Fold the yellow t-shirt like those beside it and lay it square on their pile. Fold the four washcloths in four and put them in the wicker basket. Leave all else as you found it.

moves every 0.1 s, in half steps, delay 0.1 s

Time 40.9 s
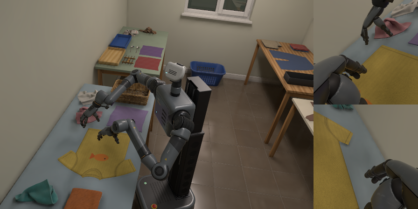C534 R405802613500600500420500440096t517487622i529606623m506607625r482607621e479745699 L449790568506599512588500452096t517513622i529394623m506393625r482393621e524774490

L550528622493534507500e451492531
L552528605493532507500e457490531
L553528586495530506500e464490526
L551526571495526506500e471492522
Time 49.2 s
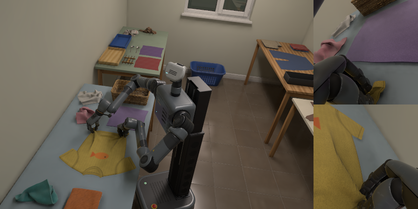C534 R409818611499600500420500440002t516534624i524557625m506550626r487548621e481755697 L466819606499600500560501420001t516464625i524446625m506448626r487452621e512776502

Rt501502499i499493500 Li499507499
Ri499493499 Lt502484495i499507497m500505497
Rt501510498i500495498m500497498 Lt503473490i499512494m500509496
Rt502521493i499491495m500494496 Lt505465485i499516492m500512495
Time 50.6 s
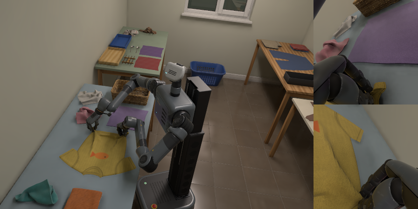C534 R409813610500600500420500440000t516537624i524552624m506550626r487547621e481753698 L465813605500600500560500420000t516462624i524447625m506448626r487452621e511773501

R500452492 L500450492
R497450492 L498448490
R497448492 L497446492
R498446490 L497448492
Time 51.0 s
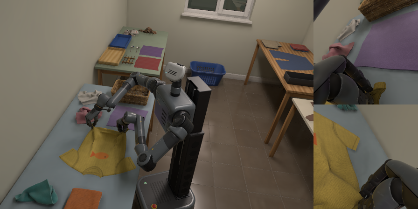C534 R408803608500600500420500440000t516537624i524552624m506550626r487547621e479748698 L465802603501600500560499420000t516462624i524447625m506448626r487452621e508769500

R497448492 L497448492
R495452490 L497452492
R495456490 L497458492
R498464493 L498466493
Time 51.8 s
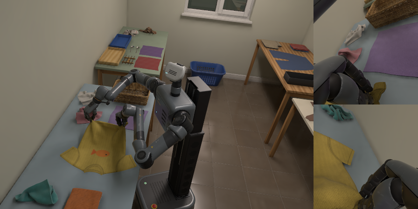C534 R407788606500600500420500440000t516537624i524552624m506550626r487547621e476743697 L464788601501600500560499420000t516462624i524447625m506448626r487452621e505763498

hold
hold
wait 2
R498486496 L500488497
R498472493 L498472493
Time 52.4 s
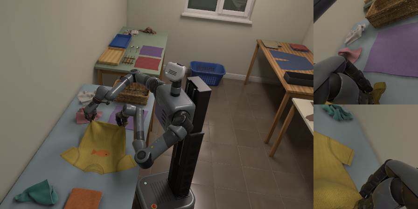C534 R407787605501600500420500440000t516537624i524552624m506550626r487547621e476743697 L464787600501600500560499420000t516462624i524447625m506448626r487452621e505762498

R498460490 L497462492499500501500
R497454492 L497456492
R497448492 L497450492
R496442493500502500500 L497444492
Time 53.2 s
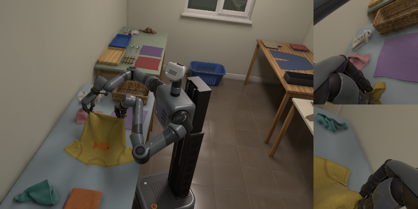C534 R406764602500600500420500440000t516537624i524552624m506550626r487547621e470735694 L462764597500600500560499420000t516462624i524447625m506448626r487452621e500751498

R496426502 L497426503
R496422504 L499424504
R497422509 L497422509
R499422513 L497424511
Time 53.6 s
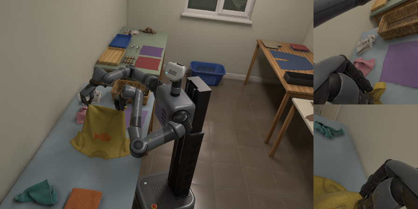C534 R405748603500600500420500440000t516537624i524552624m506550626r487547621e468730691 L461748598500600500560499420000t516462624i524447625m506448626r487452620e495742501

R498422517 L498424517
R498422520 L498424520
R499424521 L499426521
R501428523 L499428521500500503500
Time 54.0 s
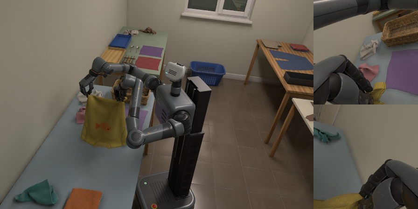C534 R404731607500600500420500440000t516537624i524552624m506550626r487547621e467725690 L461731602501600500560499420000t516462624i524447625m506448626r487452620e490732508

R502432521 L501432523
R502436521 L502438521
R502442524 L502442524
R504448525 L504448525t505467485
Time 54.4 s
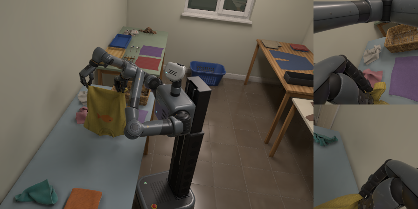C534 R405717612500600500420500440000t516537624i524552624m506550626r487547621e466721688 L461717607499600500560500420000t516462624i524447625m506448626r487452620e487722515

R504452525 L504454525
R502456524 L502458524
R502464521 L502464521i499518492
R503472517 L502472518
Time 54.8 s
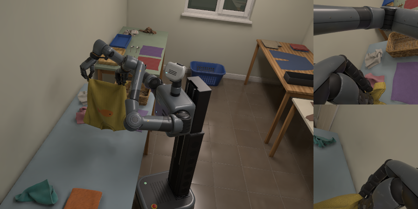C534 R405708617500600500420500440000t516537624i524552624m506550626r487547621e466718688 L461708613499600500560500420000t516462624i524447625m506448626r487452620e486714521

R502484510 L502484510
hold
hold
hold
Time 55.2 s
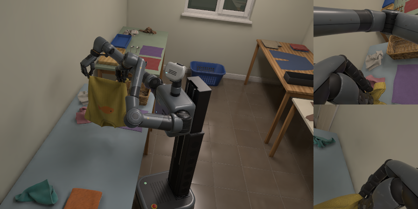C534 R405706619500600500420500440000t516537624i524552624m506550626r487547621e466717688 L462706614499600500560500420000t516462624i524447625m506448626r487452620e486713522

hold
R500500500499500501500
hold
hold
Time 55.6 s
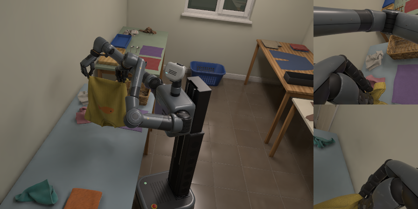C534 R405706618500600500420500440000t516537624i524552624m506550626r487547621e466717688 L461706614499600500560500420000t516462624i524447625m506448626r487452620e486713522

R501498499
hold
hold
hold
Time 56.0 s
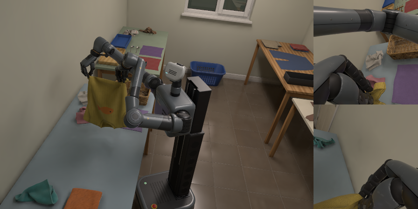C534 R405706618500600500420500440000t516537624i524552624m506550626r487547621e466717688 L461706614499600500560500420000t516462624i524447625m506448626r487452620e486713522

hold
hold
hold
hold
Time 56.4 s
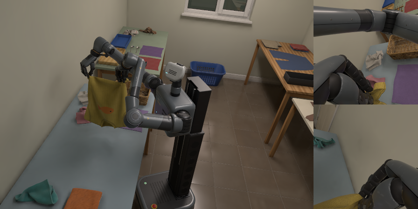C534 R405706618500600500420500440000t516537624i524552624m506550626r487547621e466717688 L461706614499600500560500420000t516462624i524447625m506448626r487452620e486713522

hold
hold
hold
hold
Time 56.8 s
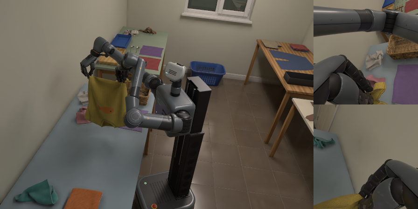C534 R405706618500600500420500440000t516537624i524552624m506550626r487547621e466717688 L461706614499600500560500420000t516462624i524447625m506448626r487452620e486713522

hold
hold
hold
hold
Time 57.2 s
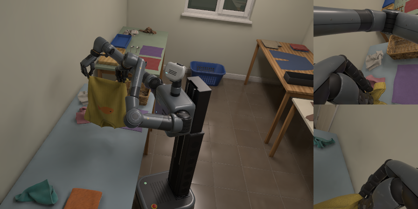C534 R405706618500600500420500440000t516537624i524552624m506550626r487547621e466717688 L461706614499600500560500420000t516462624i524447625m506448626r487452620e486713522

hold
hold
hold
hold
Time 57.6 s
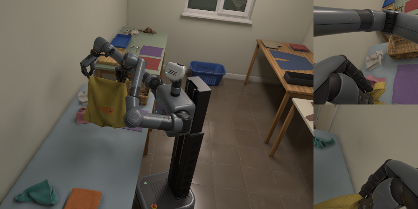C534 R405706618500600500420500440000t516537624i524552624m506550626r487547621e466717688 L461706614499600500560500420000t516462624i524447625m506448626r487452620e486713522

hold
hold
hold
hold
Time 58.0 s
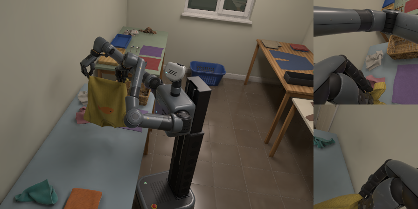C534 R405706618500600500420500440000t516537624i524552624m506550626r487547621e466717688 L461706614499600500560500420000t516462624i524447625m506448626r487452620e486713522

hold
hold
hold
hold
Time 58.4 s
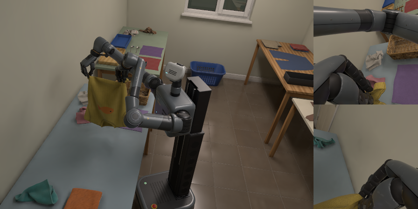C534 R405706618500600500420500440000t516537624i524552624m506550626r487547621e466717688 L461706614499600500560500420000t516462624i524447625m506448626r487452620e486713522

hold
hold
hold
hold
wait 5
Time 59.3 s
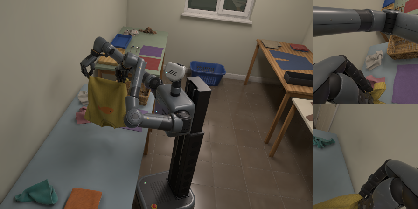C534 R405706618500600500420500440000t516537624i524552624m506550626r487547621e466717688 L461706614499600500560500420000t516462624i524447625m506448626r487452620e486713522

hold
hold
hold
hold
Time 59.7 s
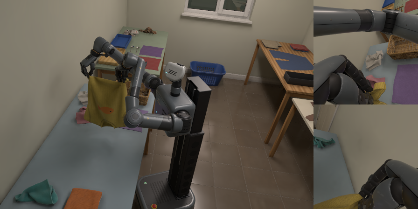C534 R405706618500600500420500440000t516537624i524552624m506550626r487547621e466717688 L461706614499600500560500420000t516462624i524447625m506448626r487452620e486713522

hold
hold
R498508490 L498506490499502499500
R497514480 L498514479
R496520472 L496520472501500499500
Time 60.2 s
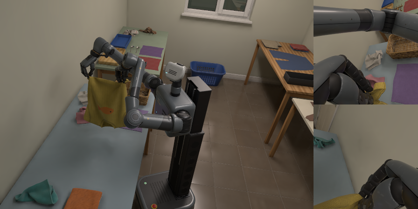C534 R405708617500600500420500440000t516537624i524552624m506550626r487547621e465718687 L461708612500600499560499420000t516462624i524447625m506448626r487452620e486714521

R495524468 L495522468
R495526465 L495526465
R495528465 L496530463
R495532462e491510492 L496532460
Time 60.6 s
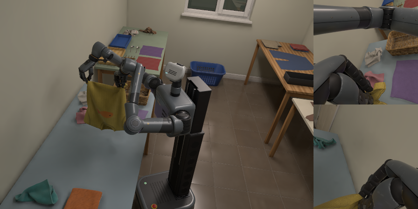C534 R404713609500600500420500440000t516537624i524552624m506550626r487547621e463720685 L460714605500600500560500420000t516462624i524447625m506448626r487452620e488721514

R493536461 L495534459
R493540458 L493538458
R493544455 L493542455
R493546455499500501500 L493546455
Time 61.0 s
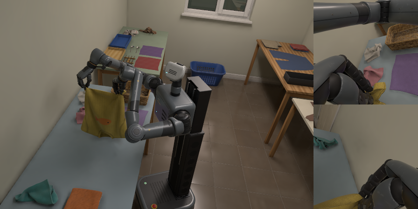C534 R402722600500600500420500440000t516537624i524552624m506550626r487547621e460723682 L459722595500600500560500420000t516462624i524447625m506448626r487452620e491728506

R493548455 L493548455
R494550453 L494550453
R494552451 L494552453
R493556449 L494554451
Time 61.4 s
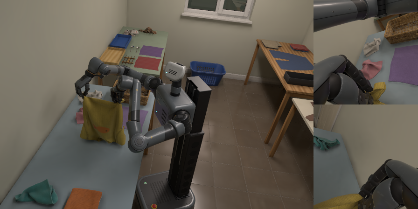C534 R401733590500600499420499440000t516537624i524552624m506550626r487547621e457728677 L457733585500600500560500420000t516462624i524447625m506448626r487452620e497738497

R490556449 L493556449
R491556448 L491556448
R493556446 L493556446
R493556446 L493556446
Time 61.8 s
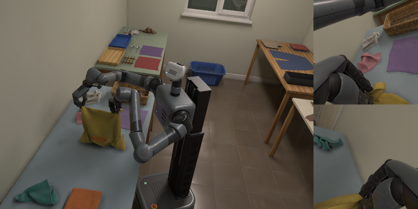C534 R399745579500600500420500440000t516537624i524552624m506550626r487547621e453733670 L456745574500600500560500420000t516462624i524447625m506448626r487452620e505747489

R491558445 L491556445
R491558445 L491556445
R491558445 L491558445
R491556445e491518463 L491558445
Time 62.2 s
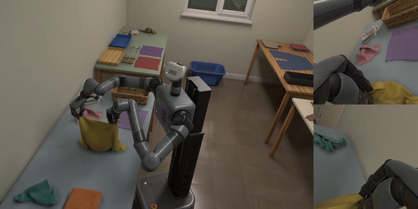C534 R397757567500600500420500440000t516537624i524551624m506550626r487547621e450739662 L454758562500600500560500420000t516462624i524447625m506448626r487452620e516755482

R491556445 L493558444
R491556445 L493556446
R491556445 L493556446
R491556448 L493556446
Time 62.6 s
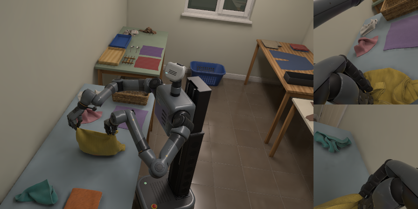C534 R395770555500600500420500440000t516537624i524551624m506550626r487547621e449743652 L452770550500600500560499420000t516462624i524447625m506448626r487452620e527760478

R491554448 L491554448
R493552449 L491552448
R493552449 L493550449
R493550452 L493550452
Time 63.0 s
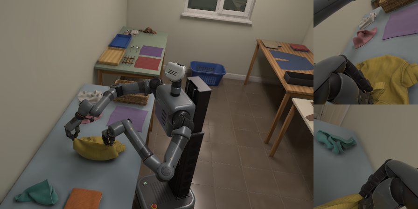C534 R394781543500600500420500440000t516537624i524551624m506550626r487547621e449748642 L451782539501600500560499420000t516462624i524447625m506448626r487452620e535764476

R493548452 L493548455
R493546455 L493546455500500500500
R493544458 L495544456
R493540458 L495542459
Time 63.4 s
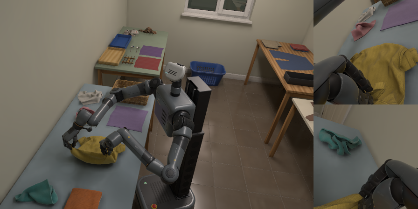C534 R392791533500600500420500440000t516537624i524551624m506550626r487547621e450751631 L449792529501600500559499419000t516462624i524447625m506448626r487452620e541765475

R495538459 L495540459
R495536465 L495536462
R495536468 L496534466
R495530470 L495530470
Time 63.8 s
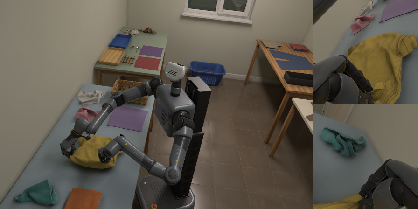C534 R391800525500600500420500440000t516537624i524551624m506550626r487547621e453753622 L448800521501600500559499419000t516462624i524447625m506448626r487452620e544767475

R496526472 L496528472
R496524475 L496524475
R497522477 L495520479
L497512489
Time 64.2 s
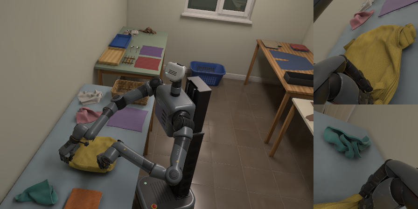C534 R390805520500600500420499440000t516537624i524551624m506550626r487547621e455753614 L447805515501600500559499419000t516462624i524447625m506448626r487452620e545767475

R500502497 L500504497
hold
hold
R500500500
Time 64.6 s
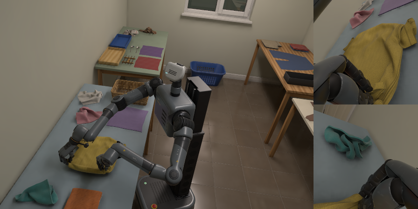C534 R390805519499600499420499440000t516537624i524551624m506550626r487547621e456753613 L447806515501600499559499419000t516462624i524447625m506448626r487452620e545768475

hold
hold
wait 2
R500502500t504525489i499488495m500493496r500504501 L500502500t504473488i499514494m500508495r500496501
R500504500t502504497i501505500m500510500r499514502 L500502497t502495497i500496499m500492499r499485502
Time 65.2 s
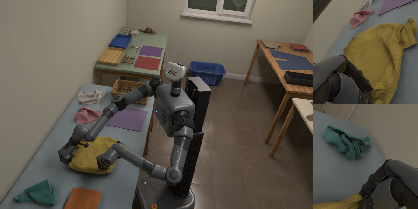C534 R390805519499600499420499440000t516537624i524551624m506550626r487548621e456753613 L447806515501600499559499419000t516462624i524447625m506448626r487452620e545768475

R500506497t501482500i502519501m500524500r498524501 L500504497t501518500i502481501m500479500r498476501
R500506497t500474501i502526501m500528501r498524500 L500504494t501525500i502478500m500475500r498476500
R500506497t500476501i502522500m500518499 L500504494t500526500i502483499m500483499r499485499
Rt500489500m500509499r499509499 L500504494t500513500i501489499m500490499r499490499
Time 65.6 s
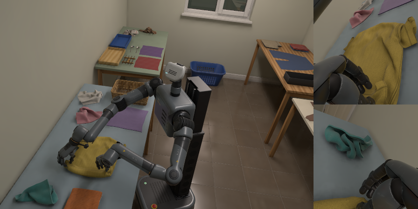C534 R390807519499600499420499440038t517519624i526573626m506575626r485573622e456753612 L447807514501600499559499419035t517479624i526428626m506426626r485427622e545768475

R500502500r499506499 L500504494m500496499
R500502500 L500502494
Rr500502500 L500500494t500499500
R500500497 L501500496
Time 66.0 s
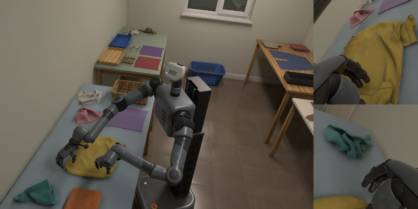C534 R390807518499600499420499440050t517513624i527580625m506580625r484580621e456754612 L447808513501600499559499419050t517487624i527420625m506420625r484420621e546768475

L501500496
L503500497
hold
hold
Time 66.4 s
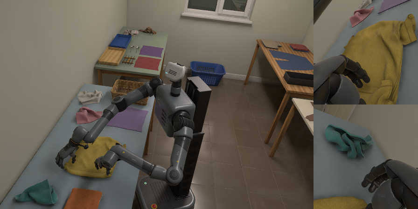C534 R390807518499600499420499440050t517513624i527580625m506580625r484581621e457753611 L447808512501600499559499419050t517486624i527420625m506420624r484420621e546767475

hold
R500486511t500495500i501505500m500505500r500505500e489492517 L507486507t500506500i501494500m500495500r500495500
R501472525501502499500t500494500i501506500m500506500r499506500 L516470512501500501500m500494500r499494500
R501460537 L522460518
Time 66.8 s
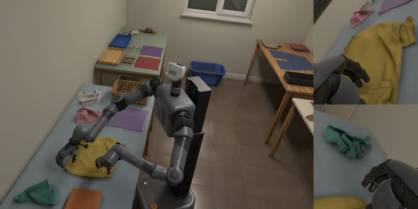C534 R390805520499600500420499440058t517510624i527584625m506584625r484584621e455752615 L449805513500600500559500419058t517490624i527416625m506416624r484416621e547766475

R501458542 L526458522500498500500i500498500
R499464551501502499500 L526464525500496500500
R499474557501506499500 L528474529500496500500
R499482565501512499500 L528480535500494500500
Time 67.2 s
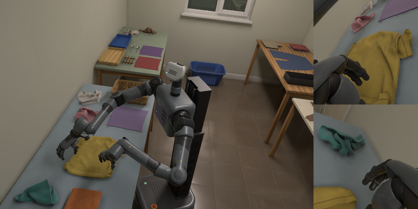C534 R390797531500600500418500442062t517508624i527586625m506586625r484586621e451752627 L454797518500600500561500421061t517492624i527414625m506414624r484414621e551765473

R499486571500516500500 L529484539501492499500
R496488576500518500500e493498568 L531488543501490499500
R497488579501518499500e496498568 L532490544500488500500e520498497
R497490582501518499500e503502566 L531490546500488500500
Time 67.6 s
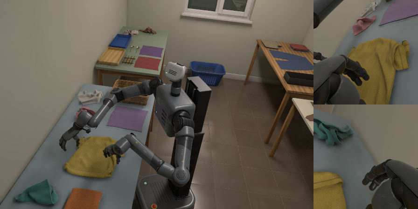C534 R389794547500600500412500453062t517508624i527586625m506586625r484586621e450753642 L461794527500600500567500426061t517492624i527414625m506414624r484414621e555765472

R497490585500518500500e506502566 L530490547500488500500
R495492586501518499500 L527492547500490500500
R494494585501518499500 L527496547500490500500
R495498575501516499500 L521496542500492500500
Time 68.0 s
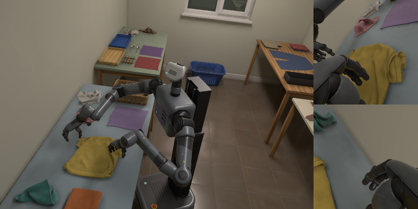C534 R388793566500600500406500466062t517508624i527586625m506586625r484586621e452753656 L467793537499600500573500432061t517492624i527414625m506414624r484414621e557766473

R496498565500512500500 L518498539500494500500e497568544
R496498557500510500500 L514498535500494500500e496636606
R496498551501510499500 L512498528500494500500e497658657
R497498547501508499500 L510498521500494500500e493628670
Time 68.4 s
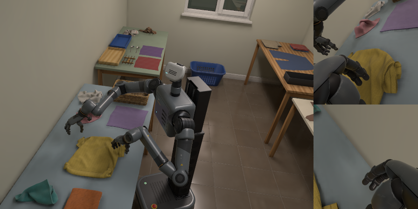C534 R387792578500600500403500474062t517508624i527586625m506586625r484586621e455752665 L470792545499600501576501435062t517492624i527414625m506414624r484414621e556789493

R497498544500508500500 L510500521499494499500e492588657
R496500543500508500500 L511502524499496499500e491554635
R495500537500508500500 L508500521499496499500e493530603
R499500521 L505500513e494514555
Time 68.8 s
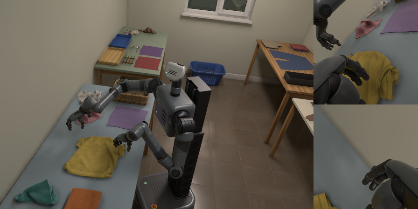C534 R386792587500600500402500480062t517508624i527586625m506586625r484586621e457752671 L472792550499600501579501438062t517492624i527414625m506414624r484414621e555802521

Le498504517
R500500497
hold
hold
